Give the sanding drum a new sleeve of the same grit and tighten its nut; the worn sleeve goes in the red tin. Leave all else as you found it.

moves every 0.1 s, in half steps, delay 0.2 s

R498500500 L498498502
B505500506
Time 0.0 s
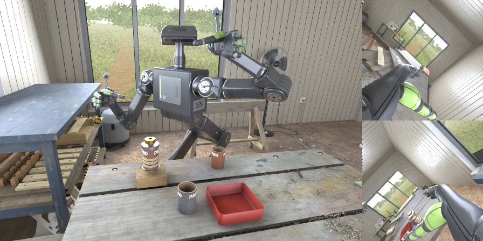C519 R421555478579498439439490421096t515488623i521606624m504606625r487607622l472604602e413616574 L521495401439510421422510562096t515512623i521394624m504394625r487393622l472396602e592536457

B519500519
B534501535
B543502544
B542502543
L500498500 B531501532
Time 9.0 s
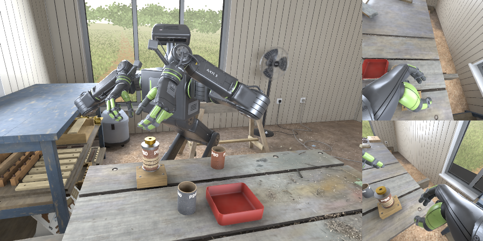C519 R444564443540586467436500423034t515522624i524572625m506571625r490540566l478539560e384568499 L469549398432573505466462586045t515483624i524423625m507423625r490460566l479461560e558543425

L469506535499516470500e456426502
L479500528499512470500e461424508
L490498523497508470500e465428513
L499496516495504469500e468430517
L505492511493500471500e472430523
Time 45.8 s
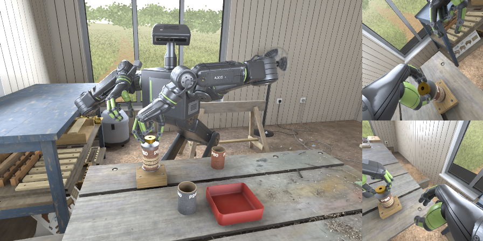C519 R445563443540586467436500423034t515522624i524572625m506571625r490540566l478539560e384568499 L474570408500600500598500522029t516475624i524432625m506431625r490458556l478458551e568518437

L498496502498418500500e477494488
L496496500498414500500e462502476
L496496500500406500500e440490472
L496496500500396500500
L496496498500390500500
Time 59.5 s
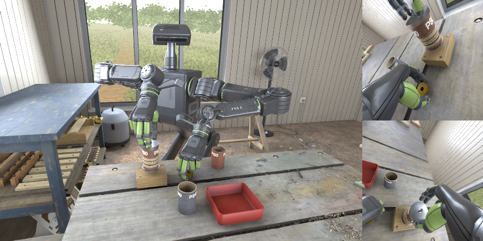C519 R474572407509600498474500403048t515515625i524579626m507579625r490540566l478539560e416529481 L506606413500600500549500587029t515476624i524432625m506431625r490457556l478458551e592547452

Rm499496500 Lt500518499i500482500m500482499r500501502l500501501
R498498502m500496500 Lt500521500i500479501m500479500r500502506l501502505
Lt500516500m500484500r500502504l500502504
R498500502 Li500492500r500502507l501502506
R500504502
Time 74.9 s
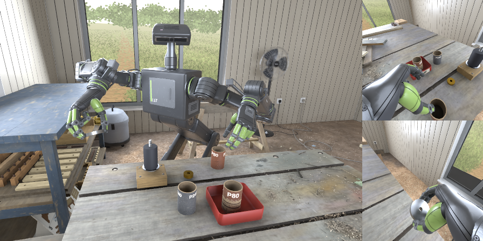C519 R434560394535587465429500430050t516513624i524578625m507578625r490543556l478542551e391529492 L541577423452588500502500600076t515498624i524408625m506408625r490460566l479461559e601576501

L499520516502512498500
L497514506
L498504502500502500500
hold
hold
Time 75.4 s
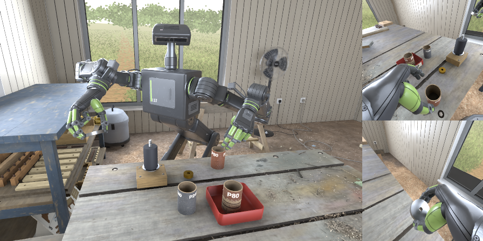C519 R434560394535587465429500430050t515513624i524578625m507578625r490543556l478542551e391529492 L542582432454588510521500598076t515498624i524408625m506408625r490460566l479461559e599579507

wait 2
L490506503
L482514504
L475526506500502500500
L473534506
L480540504500502500500
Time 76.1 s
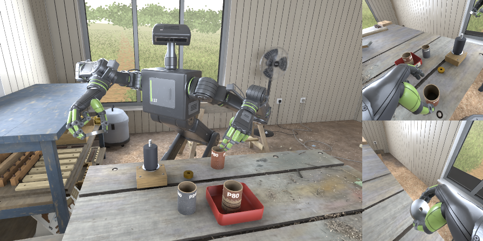C519 R434560394535587465429500430050t515513624i524578625m507578625r490543556l478542551e391529492 L540584432454588510521500598076t515498624i524408625m506408625r490460566l479461559e599580508

L490542503
L496536502e498494520
L498524502e502488516
L500512500e501492508
hold
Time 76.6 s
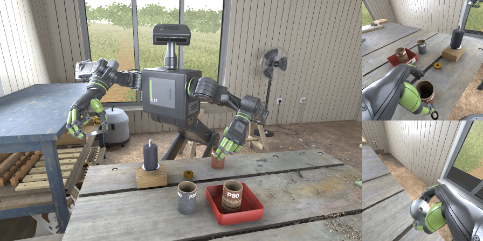C519 R434561394535587465429500430050t515513624i524578625m507578625r490543556l478542551e391529492 L536594433454588511523500597076t515498624i524408625m506408625r490460566l479461559e598580512

hold
hold
L498500502t500495500i500505500m500505500e502492502
L498502502e506486505
Lt500495500i500505500m500505500e504488502
Lt500495500i500505500m500505500
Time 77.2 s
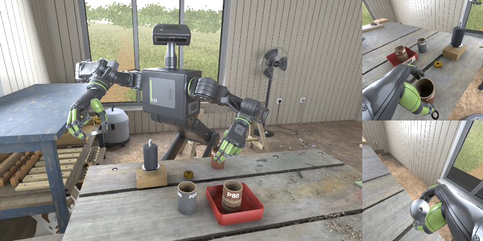C519 R434560394535587465429500430050t515513624i524578625m507578625r490543556l478542551e391529492 L536596433454588511523500597074t515498624i524409625m506409625r490460566l479461559e598579514

Lt500495500i500505500m500505500
Lt500495500i500505500m500505500
Lt500496500i500505500m501505500
Lt500496500i500505500m501505500
Lt500496500i500505500m500505500
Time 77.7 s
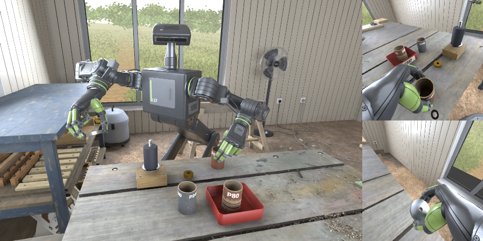C519 R434560394535587465429500430050t515513624i524578625m507578625r490543556l478542551e391529492 L536596433454588511523500597057t515490624i524417625m506417625r490460566l479461559e599577514

Lt500496500i500505500m500505500
Lt500501500i500505500m500505500
Lt500498500i500501500m500501500
Lt500491499i500502500m500503499r500500499l500500499
L498496500t501484498i500504499m500504498r500500497l500500497
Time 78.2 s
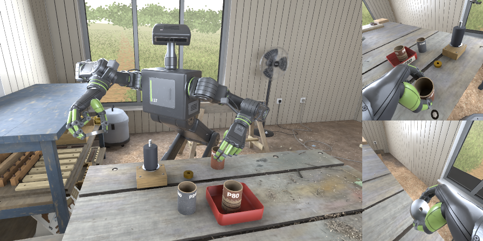C519 R434560394535587465429500430050t515513624i524578625m507578625r490543556l478542551e391529492 L536596433454588511523500597048t515487624i524424626m506423626r490460566l479461559e599577514

L498486500t501484498i499506499m500506498e508484497
L496474498t501484498i499508499m500508498r500500497
L489468485500496500500r500500497l501499498
L483464468500492500500l501499498
L472456455500488500500r500500497l501499498
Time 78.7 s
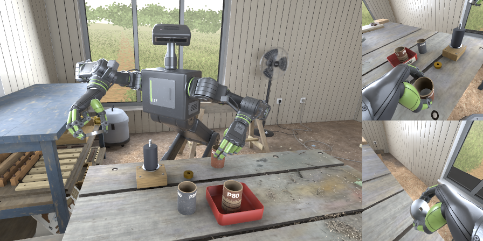C519 R434561394535587465429500430050t515513624i524578625m507578625r490543556l478542551e391529492 L536594432454588511523500597046t515484624i524424625m507423625r490460563l479461557e600575513

L458446450500484500500r500500497l500500498e513470407
L447438447498478500500e506462390
L439434446498476500500r500499497l500500498e499448379
L432434452500476500500e490438374
L428434453500474500500e474434371
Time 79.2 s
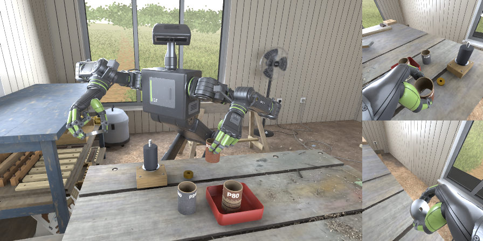C519 R434560394535587464429500430050t515513624i524578625m507578625r490543556l478542551e391529492 L527581420453588505510500600046t515484624i524424626m507424625r491460559l479460553e604567491

L424436457500472502500r499499499l500499499
L421436461498472502500
L419438464498474500500
L417440468500474500500r500498499
L412442472500474502500
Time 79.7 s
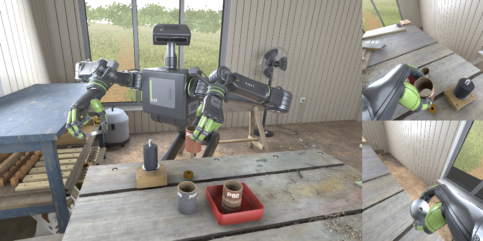C519 R434561394535587465429500430050t515513624i524578625m507578625r490543556l478542551e391529492 L508564407454588493485500599046t515484624i524424626m507424625r490458556l479459551e595548457

L412448478500474502500
L415458488500478500500e403430443
L420470499498482500500e411434462
L437486510498484500500
L454504522498488500500
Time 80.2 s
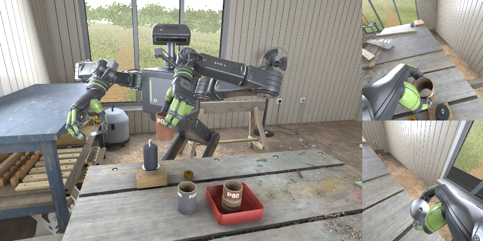C519 R433561394535587465429500430050t515513624i524578625m507578625r490543556l478542551e391529492 L486550399457589483463499593045t515484624i524424626m507424625r490457556l478459551e571527435

L473522534500490502500
L488534539500490502500
L497536532500492500500
L500532520
L501530510
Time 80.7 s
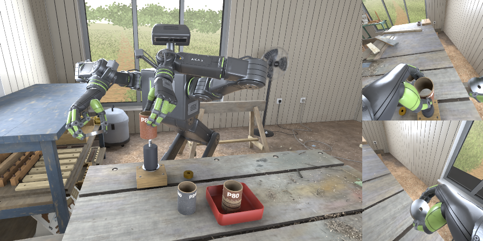C519 R433561394535587465429500430050t515513624i524578625m507578625r490543556l478542551e391529492 L475553404459588477452500587045t515484624i524424626m507424625r490457556l478459551e557520430

Rm499492499 L502528504
L500516502
hold
L500498504
hold
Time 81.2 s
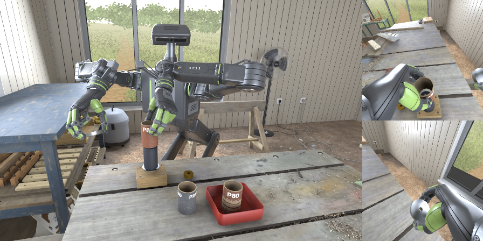C519 R434561394535587465429500430050t515513624i524578625m506578625r490543556l478542551e391529492 L475561406459588476450500587045t515484624i524424626m507424625r490457556l478459551e556523428

hold
L499500506502500500500
L499502508504500500500
L499504508e500494502
L500506504
L500508504
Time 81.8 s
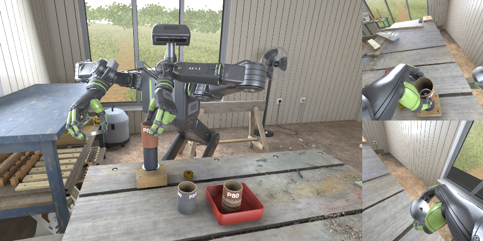C519 R433561394535587465429500430050t515513624i524578625m506578625r490543556l478542551e391529492 L475562407459589478450499587045t515484624i524424626m507424625r490457556l478459551e556523428

L500510502
L500506502
L500504502
hold
hold
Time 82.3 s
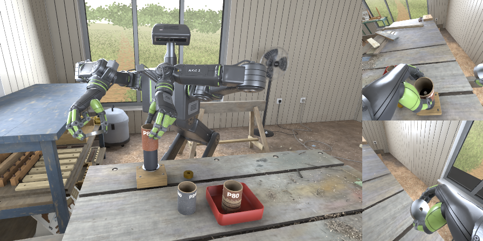C519 R433561394535587465429500430050t515513624i524578625m506578625r490543556l478542551e391529492 L475564407459589478450499587045t515484624i524424626m507424625r490457556l478459551e556523428

L500498504
hold
hold
hold
L500512502
L500530504
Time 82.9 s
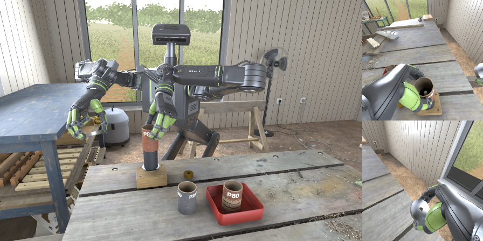C519 R433561394535587465429500430050t515513624i524578625m506578625r490543556l478542551e391529492 L475565407459589478450499587045t515484624i524424626m507424625r490457556l478459551e556523428

L500544504
L500552504
L500550504
L500542504
L500530504
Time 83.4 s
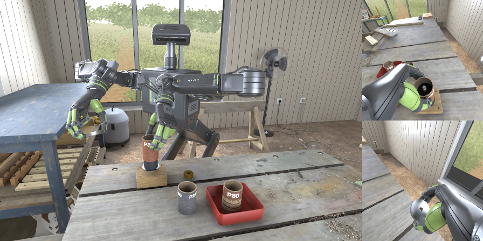C519 R433561394535587465429500430050t515513624i524578625m506578625r490543556l478542551e391529492 L475575407459589478450499587045t515484624i524424626m507424625r490457556l478459551e556527427

L500520504e498506498
L500510504e498498500
hold
hold
L500496502t501489499i499506499m499506499
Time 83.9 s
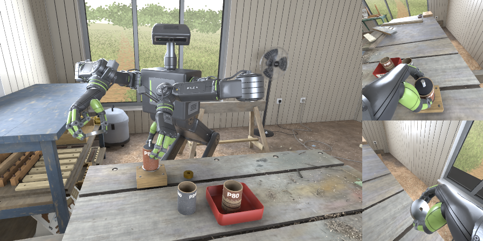C519 R433561394535587465429500430050t515513624i524578625m506578625r490543556l478542551e391529492 L475582407459589478450499587045t516484624i524424626m507423625r490457556l478459551e555530426

L500494502t500496500i500502500m500502500
Lt500501500i500499500m500499500
L500492502t500503500i500497500m500497500
L498478502t500505500i500495500m500495500
L498464502t500509500i500490500m500490500r500502504l500501502
L500450502t500506500i500492500m500493500l500502505
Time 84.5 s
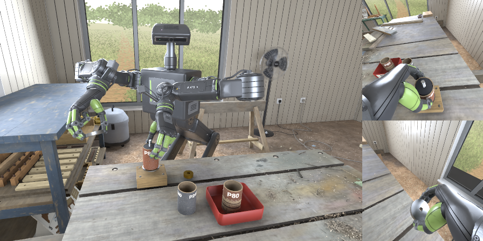C519 R433561394535587465429500430050t515513624i524578625m506578625r490543556l478542551e391529492 L475581407459589478450499587049t516486625i524422626m507422626r490457556l478459551e555530426

L502444502500500498500i500496500r500502507l500501504
L508456503500506496500r500500504
R502498504t500518498m501492498 L518478506499514494500r500500502l500500502
R513498507502496502500 L530496507499522490500r500500502
R527496511503492506500 L535506507499526488500
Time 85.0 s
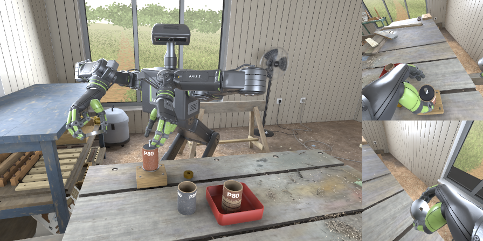C519 R433561394535587465429500430050t515513624i524578625m506578625r490543556l478542551e391529492 L477570408460589480453499588065t515493625i524413626m506413626r490459562l478460556e557526427

R541494516505486511500 L537512508499528486500r500500502l501500502
R550496519507482513500 L537514508499530484500r500500502
R558496521509480515500 L535516507499532484500
R562496522510476517500 L535518507499534484500r500501501l500500501
R566498522512474517500 L533520507499532484500l500501501
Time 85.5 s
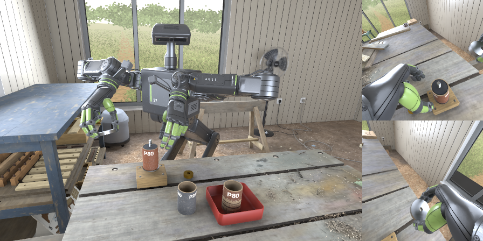C519 R443561397531591473438498422050t514513624i524578625m507578625r490543556l478542551e395527490 L487573409468594489477504597065t515494625i524413626m506413626r490459565l479460558e570531433

R566500522512474519500t502518498 L531520507499532484500
R566502522510474519500 L531522507499532484500
R564504522510476519500 L531524507499532484500
R562506522508478517500 L529526509499532484500
R556510521509480515500 L527526509499534484500
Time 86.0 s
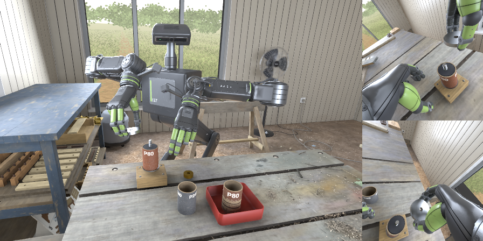C519 R461562403519598489458498409050t514513624i524578625m507578625r490543556l478542551e406523486 L496579411480598497509505599065t515494625i524413626m506413626r490460566l479461560e583539442

R543516518507484511500 L528528507497532484500
R531520513505488509500 L528532507498532484500
R515522507502492504500 L522534506499528484500
R506520503 L516532505501524488500
R498512502 L508528505501516492500
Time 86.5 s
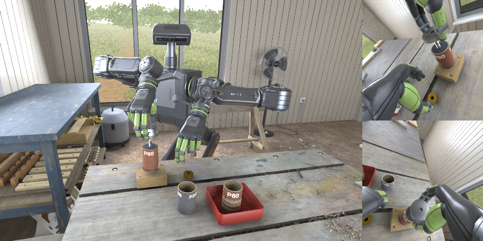C519 R473566408508600498473500404050t514513624i524578625m507578625r490543556l478542551e416522483 L504588413495600500539502592065t515494625i524413626m506413626r490460566l479461560e591545450

L504524502498510496500
R498498502500500500500t503518497 L500514502
hold
hold
R498498502 L502512500t500496500i500504500m500505500
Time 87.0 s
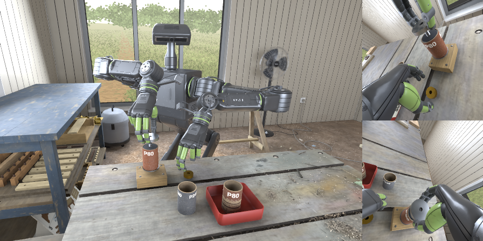C519 R473569407509600498474500404050t515513624i524578625m507578625r490543556l478542551e416524482 L506595413500600500549500587065t515494625i524413626m506413626r490460566l479461560e592546453

R498500502 L504528498
R498504502 L504540498t500496500m500505500
R498508502 L502542500t499496500i500504500m500504500
R498508502t500518498 L500536502500498500500t499496500
R500506502 L500524504t500499500i500500499m500501500
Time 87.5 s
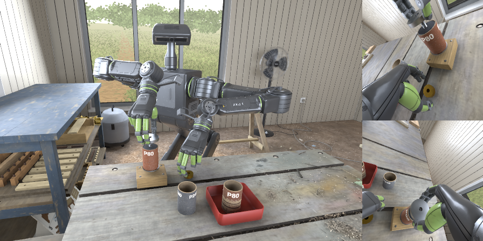C519 R473570407509600498474500404050t516513624i524578625m507578625r490543556l478542551e416524482 L507602412500600500549500587057t516490625i524417626m506418626r490460566l479461560e593547453

L500512504500500500500t500494499i500503499m500504499r500500499l500500499
L498502502t500498500i500502500m500502500r499500500l501500500
Lt500493499i500505500m500504499r500500499l500499499
Lt500501500i500499500m500498500r500500501l500500501
R498500502 Lt500496500i500505500m500505500
